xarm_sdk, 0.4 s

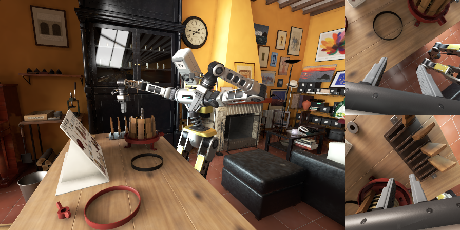R 510 -255 212, 0 1 -100, -70 -71 0, 29. L 404 332 306, 20 -43 -88, -91 -42 0, 62. Base. Camera 998 864 425, -64 -74 -20, -76 65 2
right.set_servo_cartesian([510.0, -255.4, 211.9, -179.8, 0.4, -44.6])
right.set_gripper_position(223)
left.set_servo_cartesian([403.9, 332.3, 305.8, 179.8, -28.1, -64.8])
left.set_gripper_position(477)
base.move(0.0, 0.0, 0.0)

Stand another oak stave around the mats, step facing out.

right.set_servo_cartesian([550.9, -346.2, 189.1, -180.2, 0.0, -91.9])
left.set_servo_cartesian([403.9, 332.3, 305.9, 179.8, -28.0, -64.8])
